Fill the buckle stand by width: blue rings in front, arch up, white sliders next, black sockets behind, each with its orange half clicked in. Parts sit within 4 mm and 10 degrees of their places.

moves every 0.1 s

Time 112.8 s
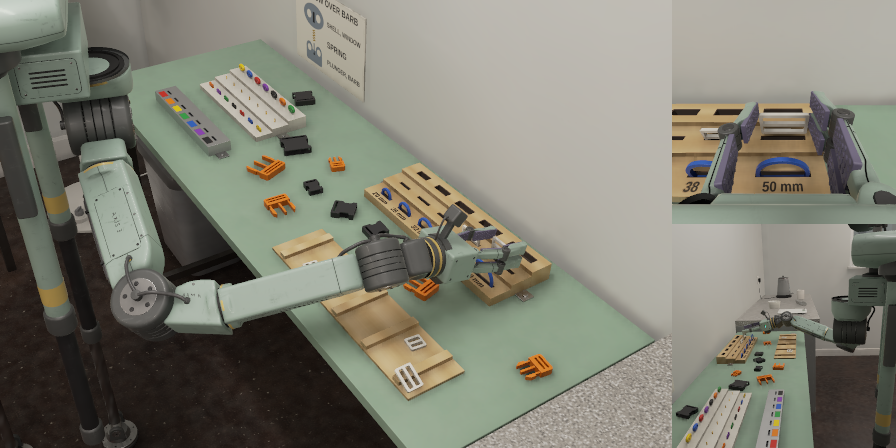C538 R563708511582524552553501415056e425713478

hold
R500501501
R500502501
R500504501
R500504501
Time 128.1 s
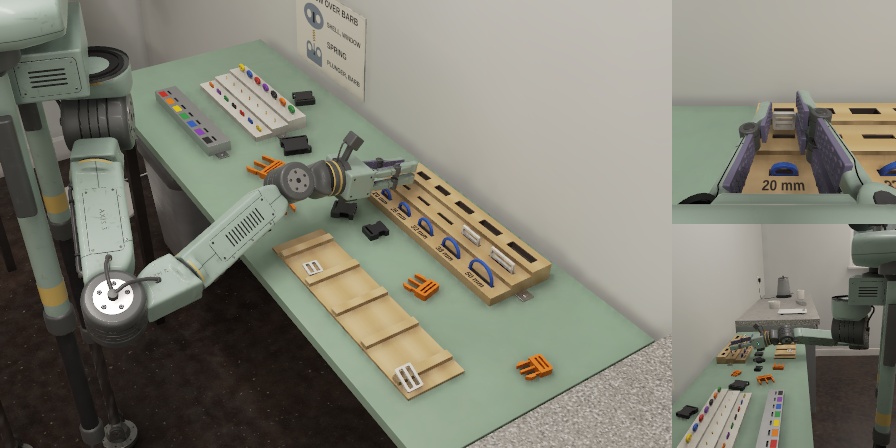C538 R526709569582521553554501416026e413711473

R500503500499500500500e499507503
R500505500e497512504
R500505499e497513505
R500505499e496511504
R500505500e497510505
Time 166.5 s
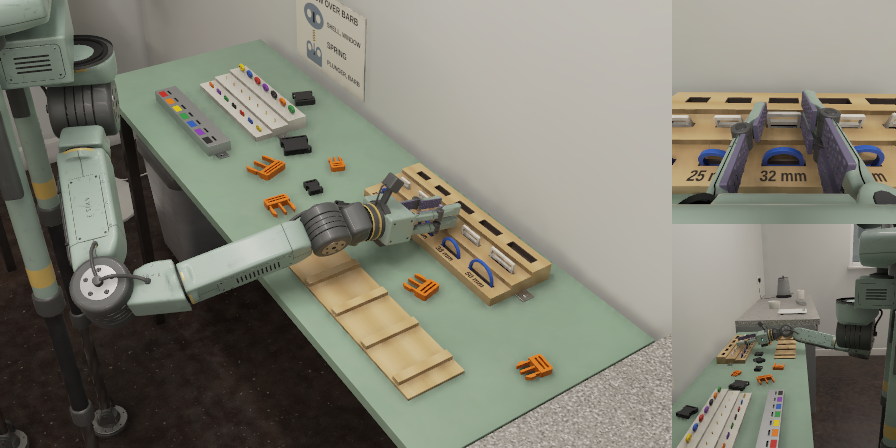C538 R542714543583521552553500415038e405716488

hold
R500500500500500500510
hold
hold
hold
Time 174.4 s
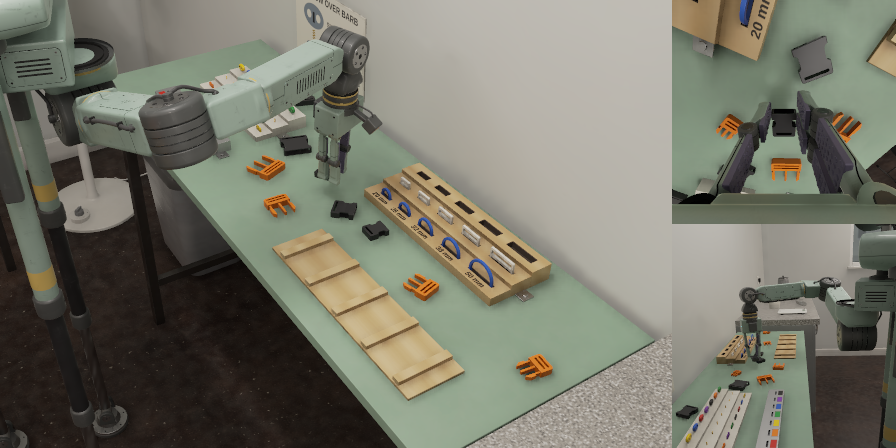C538 R496710571497600502447500415028e440649500

R519492501492478486500
R520493501493479485500
R520493500494480484500
R520493500496480483500
R521493501497480483500
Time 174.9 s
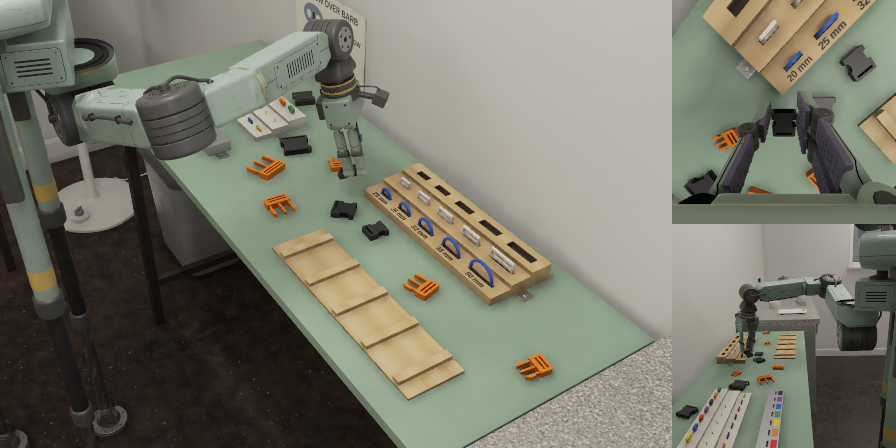C538 R506706572525597495481500402028e439645501

R521494501498480483500
R521495501499480482500
R521494501500481482500
R521494502501481481500
R520495502503481481500
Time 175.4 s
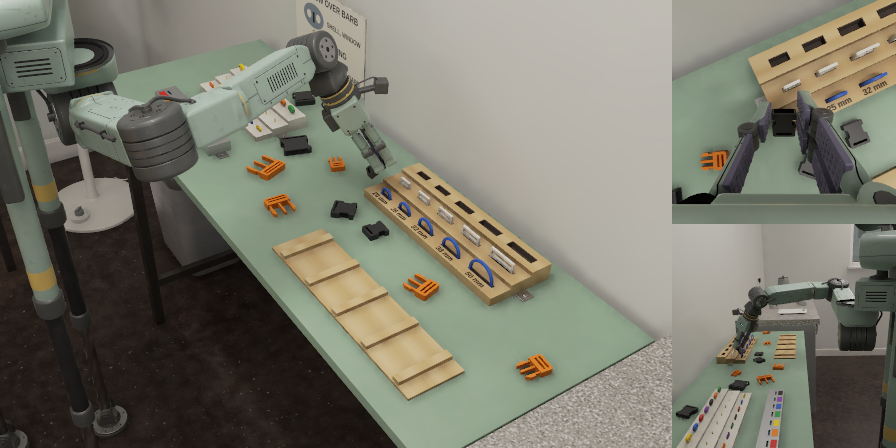C538 R517703573554584508516500401028e433650495

R520495502504482481500
R520495502506483481500
R519496502507483481500
R518497501508483481500
R517497502509485481500
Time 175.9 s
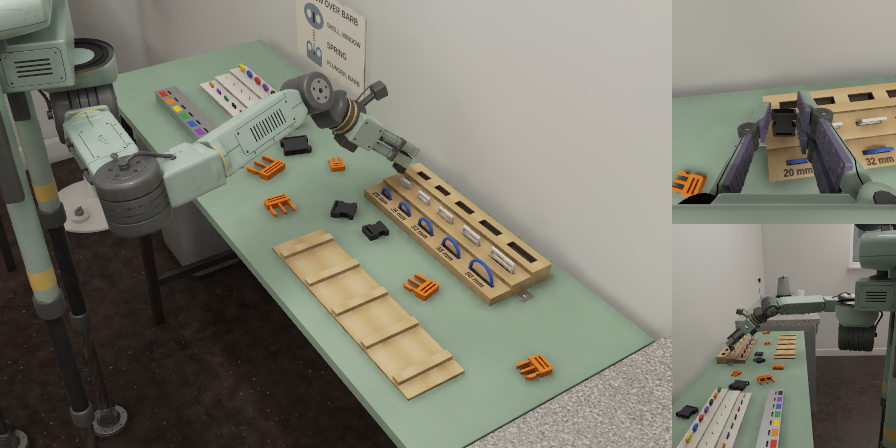C538 R527701574571560536545500411028e424667485

R517498502511487480500
R516499501511492481500
R514501500511497482500
R510501501510500484500
R506503501509500486500
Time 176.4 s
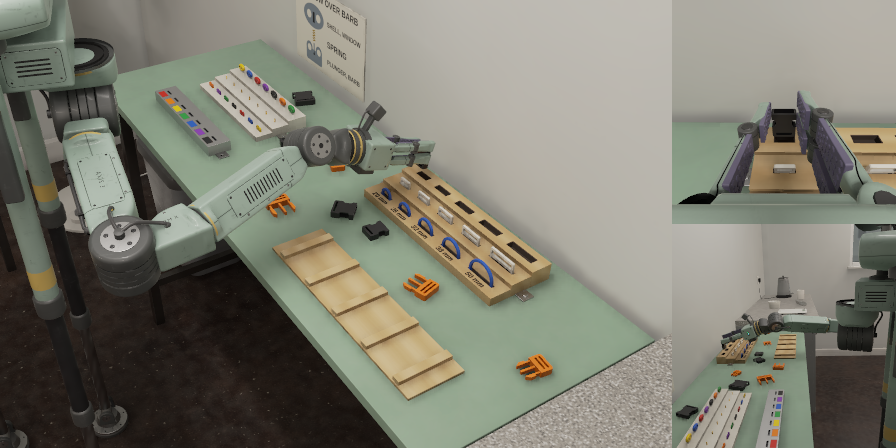C538 R534701574581528551554500416028e417693483

R503503500507500490500
R502503499505500493500
R501501500503500496500
hold
hold
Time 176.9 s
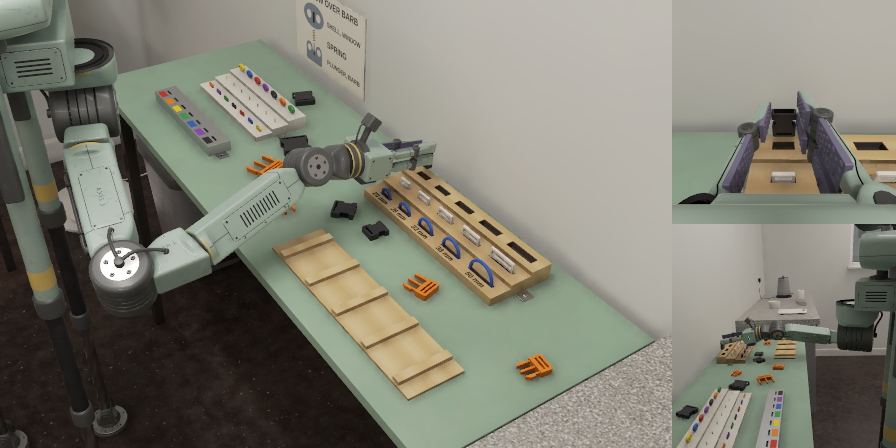C538 R534702574583517553554500416028e414707486

R500501500
R500503500
R500504500
R500505500
R500505500
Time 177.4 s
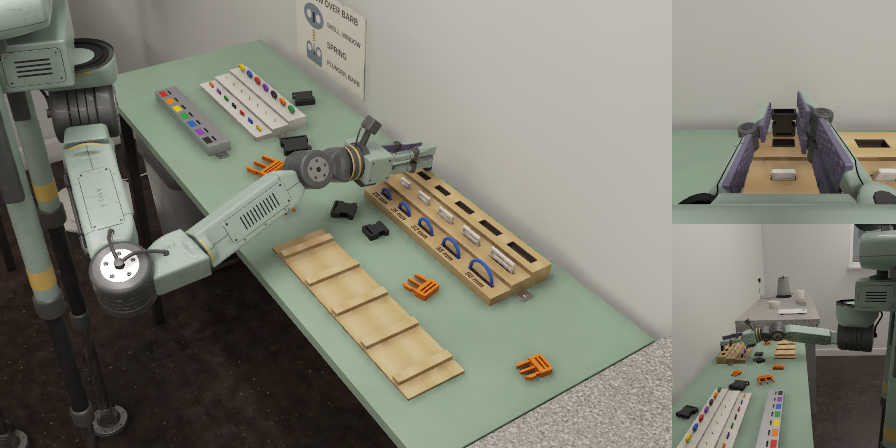C538 R534704574583517553554500416028e414708486

R500506500
R500505500
R500505500
R500505500
R500505500
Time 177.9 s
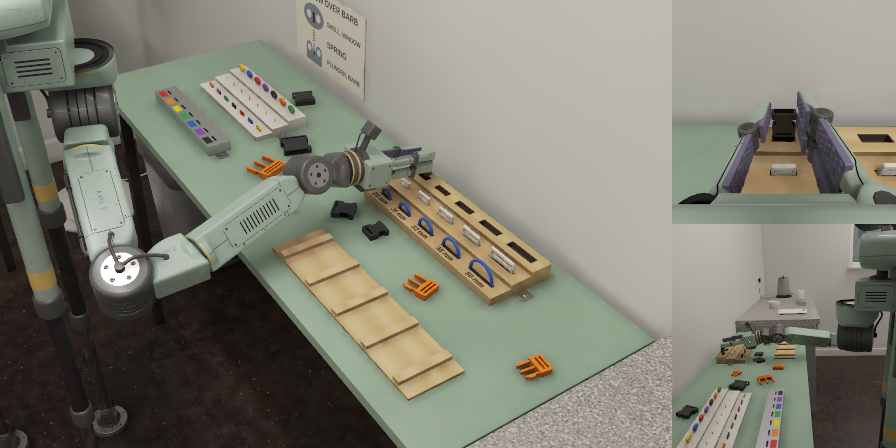C538 R534706575583517553554500416028e413710487

R500505500
R500504500
R500504500
R500503500
R500503500
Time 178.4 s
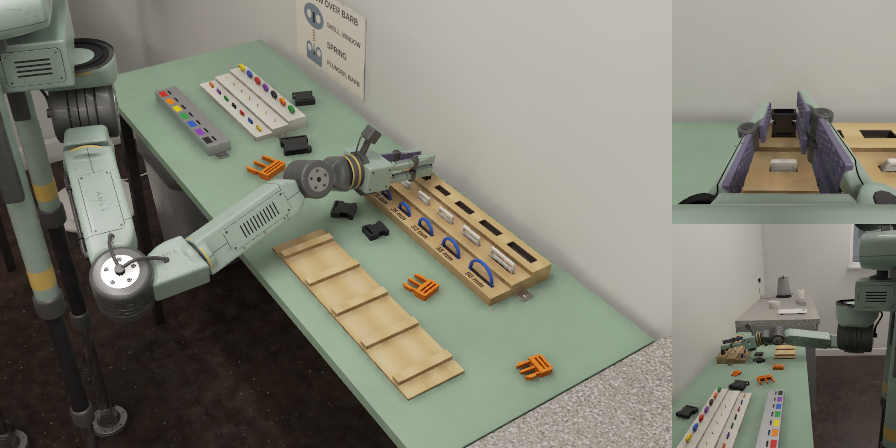C538 R534708575583517553554500416028e413711487

R500504500
R500506500
R500507501
R501505501
hold
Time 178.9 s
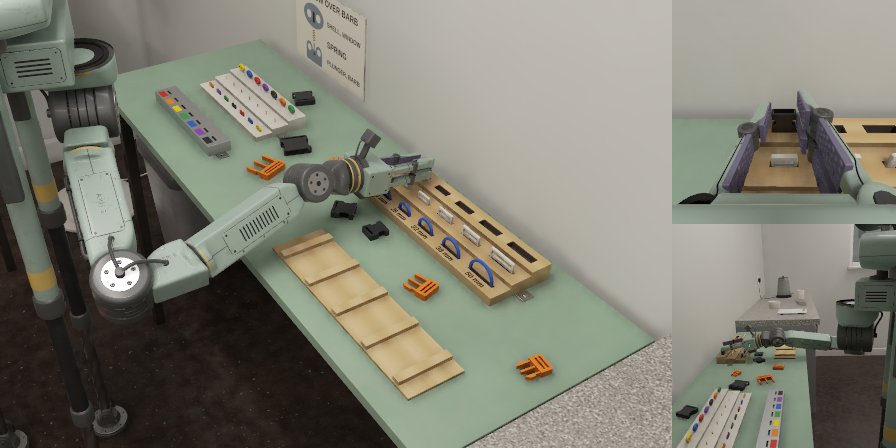C538 R534710575583518553554500416028e412713488

hold
R500501500
hold
R500500500501500500510
hold
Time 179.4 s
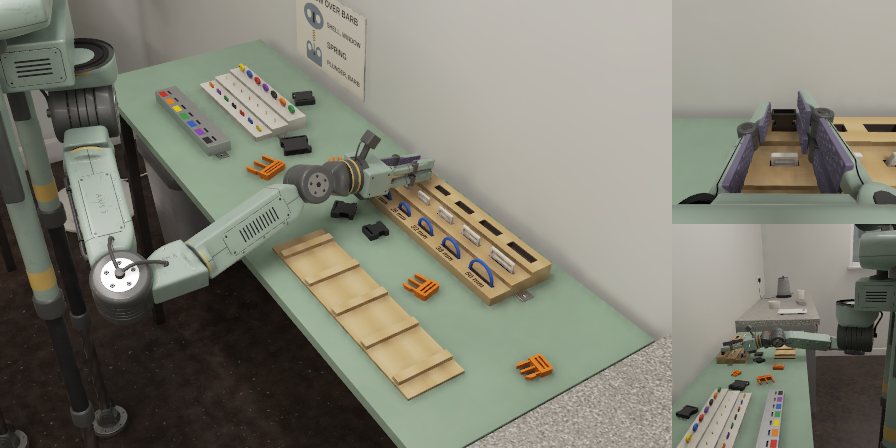C538 R534711575583517553554501416032e412713488

hold
hold
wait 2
R494496496
R489491492499500501500e491483490
R488488490495500507500
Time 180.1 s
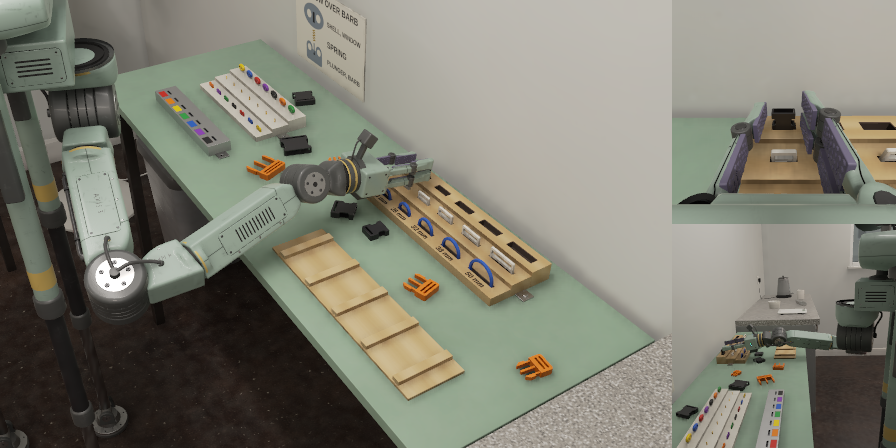C538 R532709573583518553554501416038e410711486

R491489491491501513507
R493490490489501518500
R493493487488501521500
R493496484487501522500
R492498482486501522500
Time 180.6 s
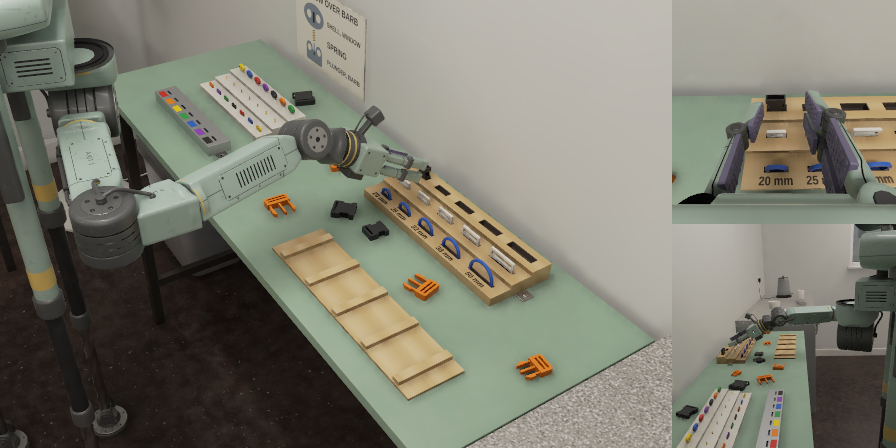C538 R528705567573551545552501414045e414674481

R492500481486501522500
R492501480487501523500
R492503481487501522500
R492504480487501522500
R492506481487501523500
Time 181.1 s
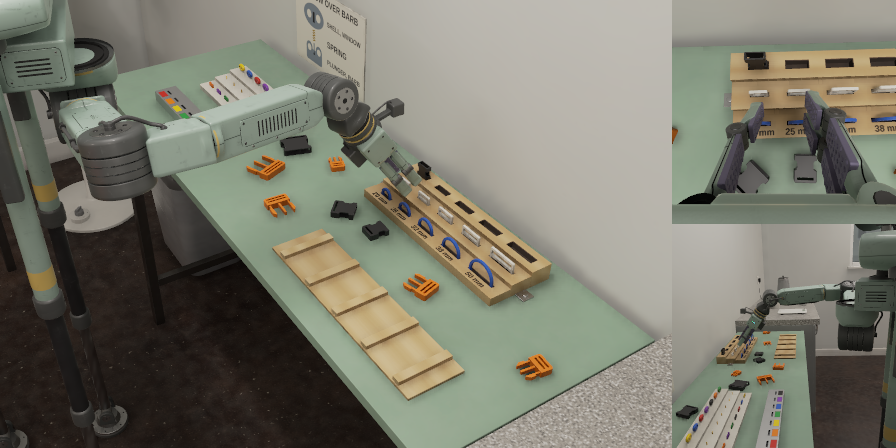C538 R524706557548583528550500413045e421652487

R493507481487501523500
R494508482487501523500e529487522
R494509482487501522500e531502519
R494509485488501520500e530504519
R495510488490501519500
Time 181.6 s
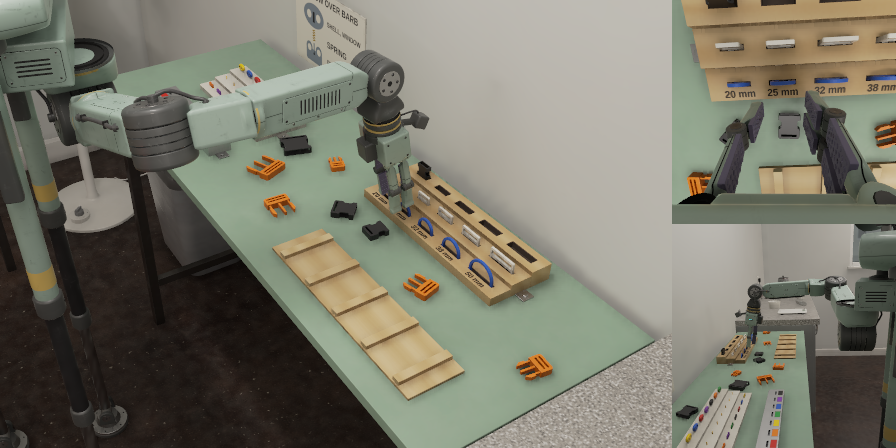C538 R521709548512599507549500413045e435648497

R496510491491501516500
R497509494492501513500
R498508497494501510500
R499506498496501507500
R500504499497500504500
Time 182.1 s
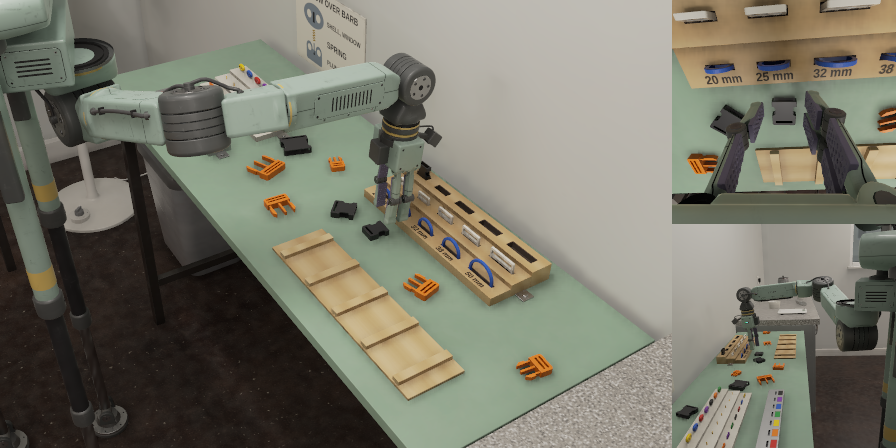C538 R519713545490599495547501412045e445648506

hold
hold
R500501500
hold
hold
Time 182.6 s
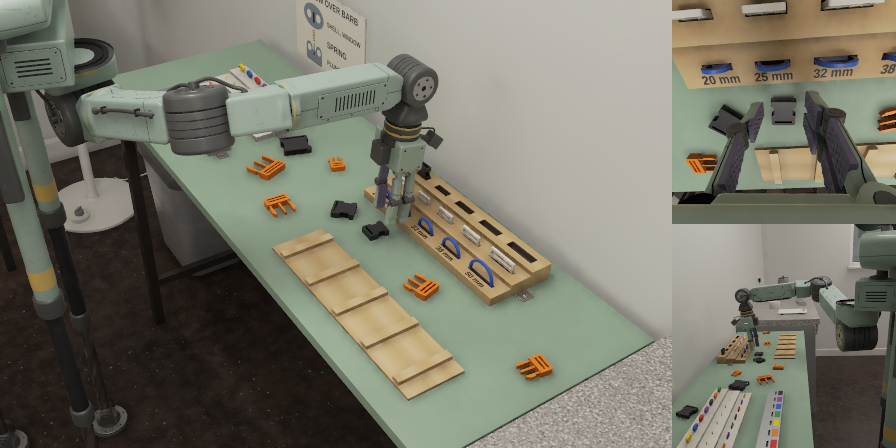C538 R519714545489599494548500412045e446648507

hold
R500501500
hold
hold
hold
R500508500499500502500
